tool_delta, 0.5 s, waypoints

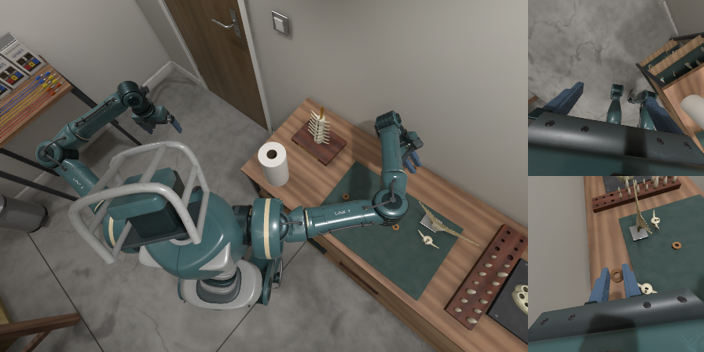R 412 896 362, 54 67 -50, -69 1 -73, 23. L -496 780 522, 0 100 0, 100 0 -4, 110. Base. Camera 1032, -13 92 37, 99 14 0

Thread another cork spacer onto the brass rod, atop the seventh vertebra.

R477470390532500472494
